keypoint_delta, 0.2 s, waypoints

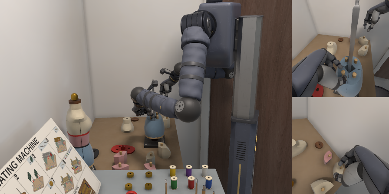R 90 508 1645, -18 98 -10, -43 2 90, 11, tips 15 28 124, 15 65 125, 6 44 74, -10 40 66, -22 39 59. L 4 508 1357, 46 84 29, 51 1 -86, 10, tips 15 -29 124, 15 -65 125, 7 -43 72, -10 -41 63, -22 -40 57. Base. Camera 680, -1 29 96, 100 3 0

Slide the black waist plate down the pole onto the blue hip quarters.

R500500499498500505501500497t500500500i500500500m500500500r500500500l500500499 L500493500498500504502500496t500499500i500501500m499499503r500501502l501501502 B500500499
